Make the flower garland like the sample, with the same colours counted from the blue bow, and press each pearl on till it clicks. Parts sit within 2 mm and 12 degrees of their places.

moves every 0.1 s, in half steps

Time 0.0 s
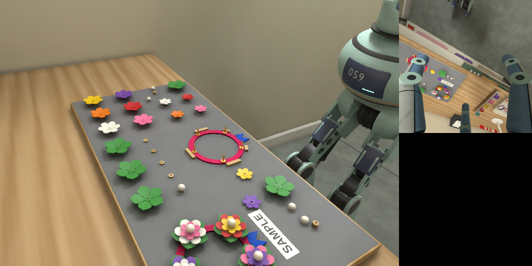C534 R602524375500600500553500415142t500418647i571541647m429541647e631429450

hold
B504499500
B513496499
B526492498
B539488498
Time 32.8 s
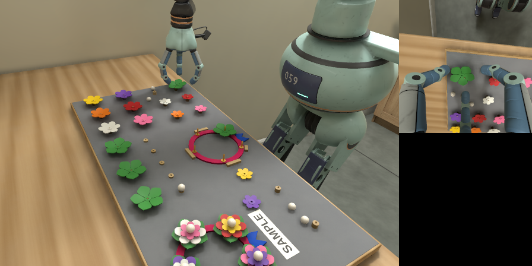C534 R491595463500600500508500400066t500458647i535520646m465520646e527453461

R489502513500536500500
R491500511500536500500
R493500509500532500500
R496502504500518500500
hold
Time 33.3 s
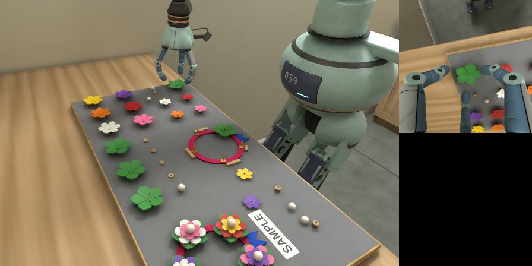C534 R489595466500600500482500402066t500458647i535520646m465520646e526453462

hold
R500500500
R500500500502500498500
R500508500505502492500
R500514498509504485500
R498518498509504485500
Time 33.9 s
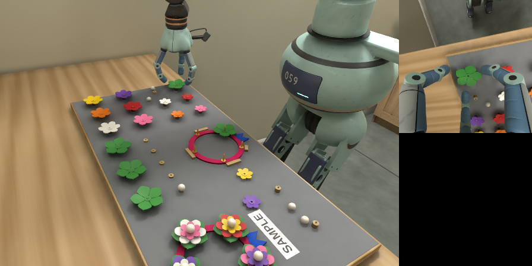C534 R489597465506600503481504402066t500458647i535520646m465520646e525456461

R498520500509504489500
R500518500
R502512500
hold
R500502500
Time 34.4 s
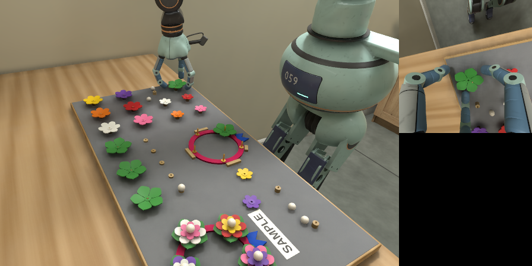C534 R489600465510599507480509402066t500458647i535520646m465520646e522460460

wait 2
Rt500506499i496498500m504498500
hold
Rt500505500i496498500m504498500
Rt500504500i496498500m504498500
Rt500504500i496498500m504498500
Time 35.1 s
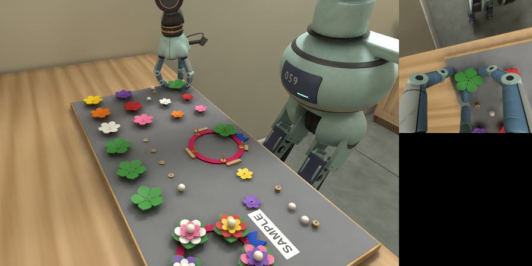C534 R489600465510599507480509402054t500465646i531518646m470518646e522460459

Rt500505500i496498500m504498500
Rt500504500i496498500m504498500
Rt500504500i496498500m499500500
Rt500504500i501500500
Rt500504500i501500500
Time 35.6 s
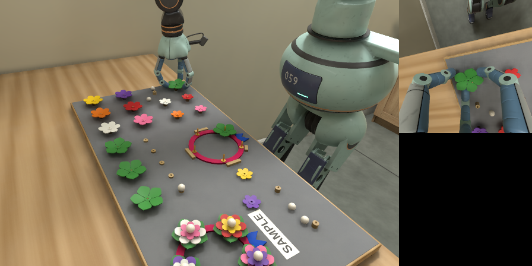C534 R489600465510599507480509402048t500471647i528516647m470517647e522460459

Rt500502499i496498499m505498499
R498500500504500498500t500504498i491495497m509495498
R498500500508500497500
R500500500508500499500t500505499i492495498
R500498502508500499500m506496498
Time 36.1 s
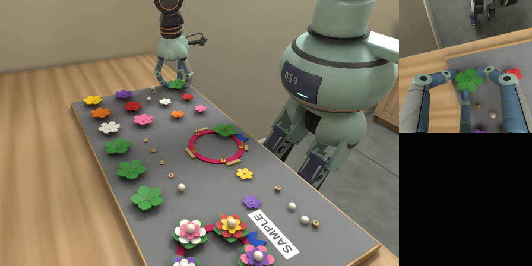C534 R489600466511599512480514403045t500472646i527516646m472516646e521460458

R500498504
R500500504
R502500506
R503500508
R500500500t500502499i493493497m507494498
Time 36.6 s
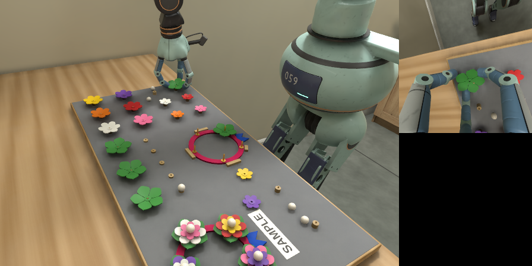C534 R489600466512598513480515403046t500474646i527517647m472518646e521460458

hold
Ri492493497
Rt500503499
hold
hold
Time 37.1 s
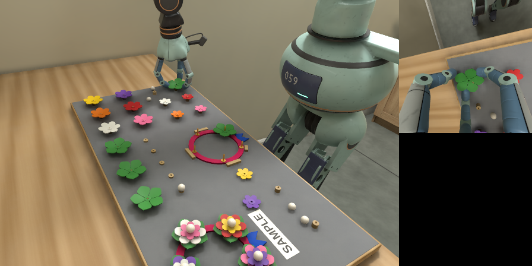C534 R489600466512598513480515403045t500472646i527515647m472517646e521460457

Rt500504499
R500500504502494498500t500507497i488492495m511492496
R500498504502484498500t500509497i485491495m513490495
R498498504500476500500i485491494m514490495
R496498504500472500500i486490494
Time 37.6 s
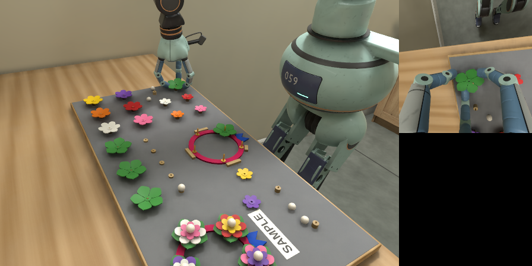C534 R489600466510598515493516402044t500474646i526518647m472515646e521460457

R496498504500472500500i486488494
R494498504500472500500i487486494m514493495
R496498504500476500500t500506498i487484494
R496498506500484500500m513497496
R499498508500490500500i487481493m514499496
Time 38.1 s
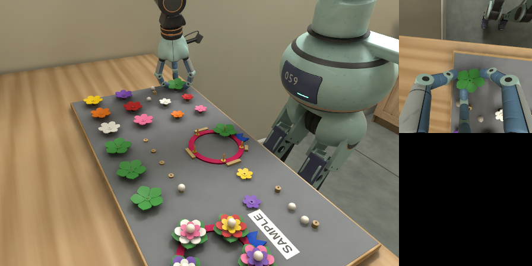C534 R488600466507598516511515402043t500476645i528522647m473512646e522460456

R499498508i487479493m514500496
R499498510i487478493m514501496
R499498510m514502496
R499498510t500502499m514502496
R499496510
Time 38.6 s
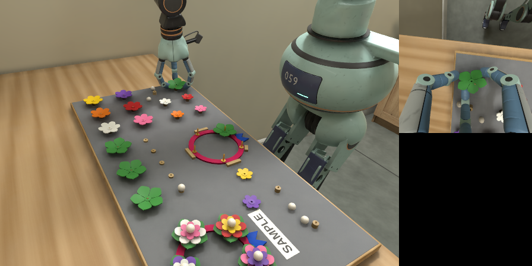C534 R487601467507598517512516402043t500479644i531521648m475515646e522460457

Rm513501496
Rt500502499i480487493m512493496
R500498502500500500500
hold
R498496502500498498500m512494495
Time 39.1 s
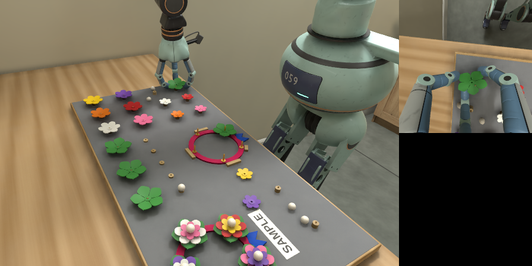C534 R488601467506598517512516402040t500480644i530517648m474514646e522460457

R498494502i482490493
hold
Rm513495495
Ri487492496m510496497
R498492498i495497499m503499499
R500492496t500499500i501501500m499501500
R500494494t500497500i502502500m497502500
